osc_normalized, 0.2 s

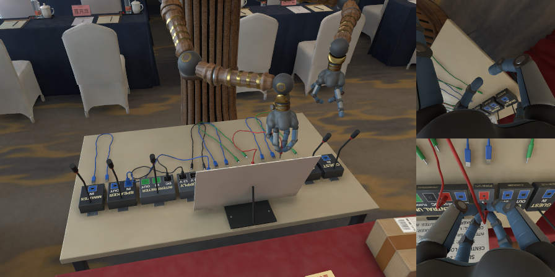R 793 138 128, 17 5 -98, 70 70 16, 9, tips 0 -14 178, 15 0 178, 0 14 177, -13 -1 177. L 531 470 164, 0 0 -100, 0 100 0, 25, tips 0 22 163, 146 0 158, 0 -22 162, -145 0 157. Base. Camera 1771 -372 965, -79 16 -60, 19 98 0

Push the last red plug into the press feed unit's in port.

[0.000, 0.000, 0.000, 0.000, 0.000, 0.000, 1.00, 0.000, 0.000, 0.000, 0.000, 0.000, 0.000, 0.000, 0.000, 0.000, 0.000, 0.000, 0.000, 0.000, 0.000, 0.000, 0.000, 0.000, 0.000, 0.75, 0.000, 0.000, 0.000, 0.000, 0.000, 0.000, 0.000, 0.000, 0.000, 0.000, 0.000, 0.000, 0.000, 0.000, 0.000]
